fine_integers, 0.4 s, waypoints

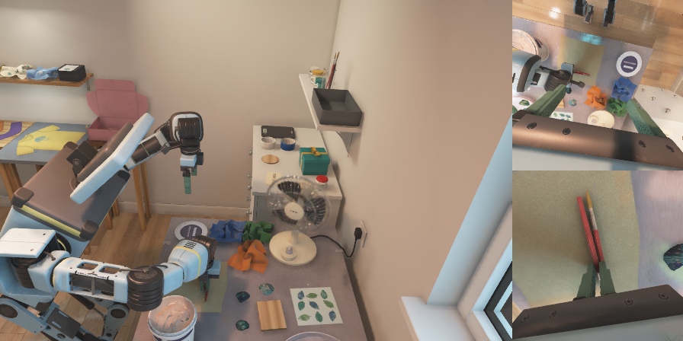R 527 -35 22, 0 0 -100, 100 0 0, 9. L 461 105 407, 0 0 -100, 0 100 0, 110. Base. Camera 683 -988 1129, 1 86 -52, 100 3 6
52696,-3548,2200,22202,22173,-11,897,46073,10478,40659,-9,-31412,33,11000,0,0,0

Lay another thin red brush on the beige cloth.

52698,-3549,2297,22194,22182,-12,2397,46074,10475,40655,-11,-31411,31,11000,1,-12,0
